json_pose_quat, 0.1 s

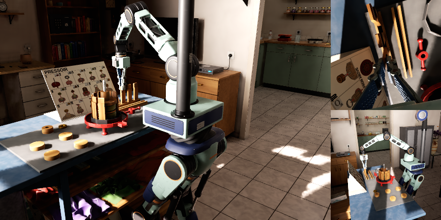R 614 -177 938, 0 -1 -100, -100 -1 0, 7. Base. Camera -650 911 1363, 61 -72 -33, -76 -65 1
{"arm": {"position": [0.614, -0.177, 0.938], "rotation": [0.002, 0.712, -0.702, 0.003], "gripper": 0.007}, "base": [0.000, 0.000, 0.000]}

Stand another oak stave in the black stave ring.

{"arm": {"position": [0.614, -0.177, 0.948], "rotation": [0.001, 0.712, -0.702, 0.004], "gripper": 0.000}}
